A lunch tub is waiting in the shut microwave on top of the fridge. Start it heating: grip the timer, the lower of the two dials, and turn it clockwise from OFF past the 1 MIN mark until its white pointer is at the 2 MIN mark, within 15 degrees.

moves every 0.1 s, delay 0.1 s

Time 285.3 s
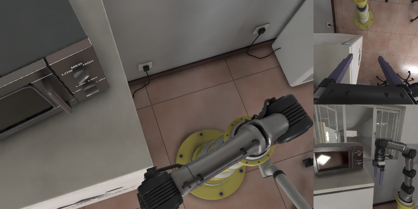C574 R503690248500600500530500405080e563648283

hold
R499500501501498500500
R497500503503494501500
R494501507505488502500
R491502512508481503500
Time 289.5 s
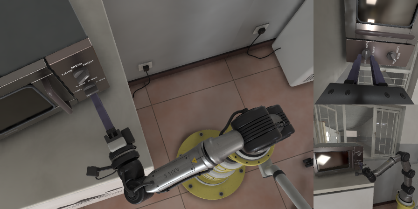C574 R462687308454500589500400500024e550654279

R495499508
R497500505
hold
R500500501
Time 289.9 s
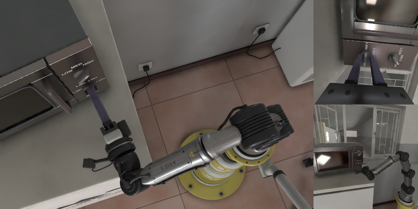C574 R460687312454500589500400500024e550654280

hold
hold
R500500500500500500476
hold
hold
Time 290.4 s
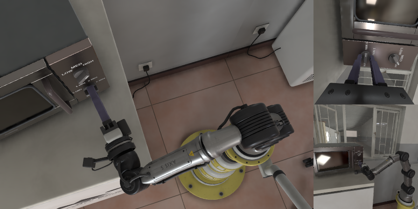C574 R461687312454500589500400500012e550654280

hold
R500499500500500502500
R500499500496500509500
R500499500491500517500
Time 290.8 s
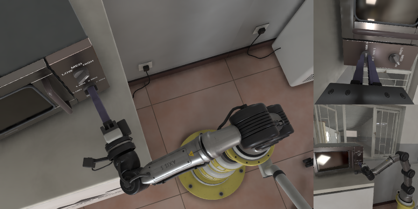C574 R461687312454500589501400501010e550654280

R500499500485500528500
R500499500481500537500
R500499500479500540500
R500499500478500541500
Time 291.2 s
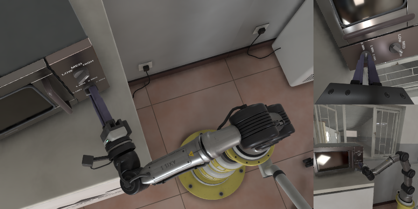C574 R460687312454500589546415524010e550654280

R500499500478500542500
R500498500478500542500
R500498500478500542500
R501498500478500542500
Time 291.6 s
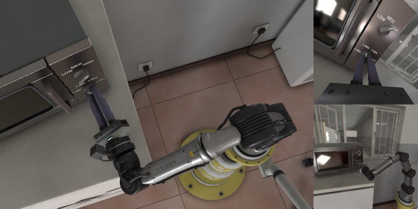C574 R460687312454500589585470544010e550655280

R501498500478500541500
R501498500479500539500
R501498500483500532500
R501498500488500523500
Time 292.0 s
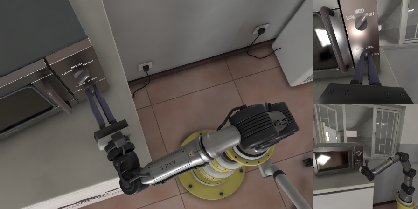C574 R460687311454500589583537543010e550656281

R502498501494500512500
hold
hold
R500500500500500500500
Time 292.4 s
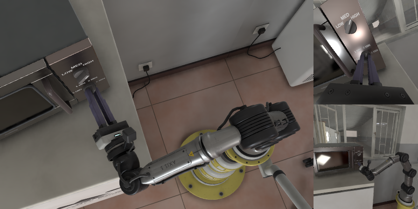C574 R460687311454500589576552539010e550656281

hold
hold
hold
R500500500500500500530
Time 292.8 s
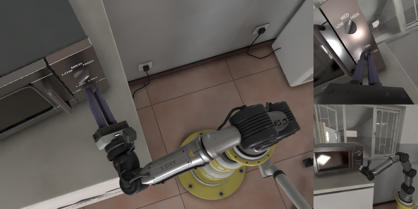C574 R460687311454500589576553539010e550656281

hold
hold
hold
hold
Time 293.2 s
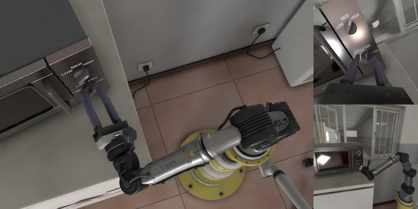C574 R460687311454500589575553539040e550656281

R503500496
R506499491
R510499484
R513500476
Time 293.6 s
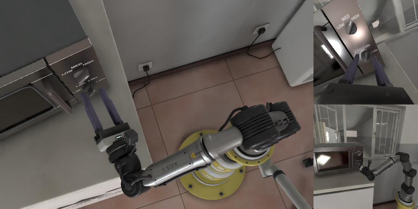C574 R462687309454500589576553539040e551656279

R515500472
R515500472
R513500476
R509500482
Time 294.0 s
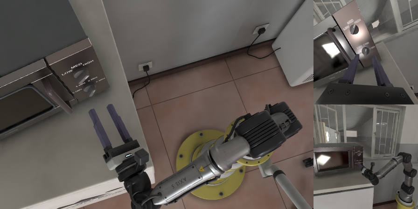C574 R468687297454500589575553539040e554656275

R505500489
hold
hold
R500500500
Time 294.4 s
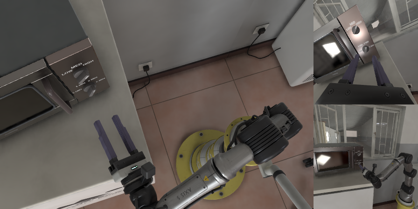C574 R470687293454500589576553539040e554656274

R500500500
hold
hold
hold
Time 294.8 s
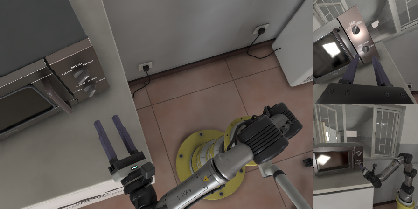C574 R470687293454500589576553539040e554656274

hold
hold
hold
hold
